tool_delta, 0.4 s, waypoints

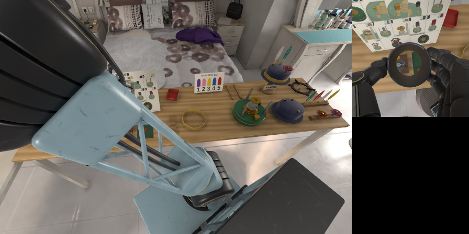R -293 563 592, 2 87 49, 100 -1 -3, 80, tips 0 -55 176, 30 41 178, 0 49 178, -30 42 178. Base. Camera 870, 0 79 61, 100 0 0

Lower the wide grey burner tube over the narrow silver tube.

R522651506486500522486t500516499i500494500m500487499r500493499 B500500500
